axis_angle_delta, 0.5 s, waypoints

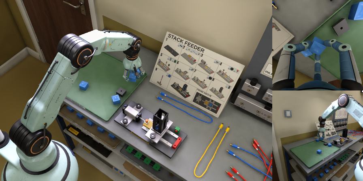R 584 -58 977, 1 0 -100, -36 93 0, 39, tips 0 -26 146, 25 14 146, -25 14 146. Base. Camera -181 -621 2104, 49 35 -80, 57 -82 -1

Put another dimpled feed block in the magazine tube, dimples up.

position: -0.6 -0.9 13.4; rotation: 0.01 0.05 -1.00 6.3; gripper: 2.5; thumb: 0.0 0.5 -0.2; index: -0.9 -0.3 -0.3; middle: 1.0 -0.3 -0.3
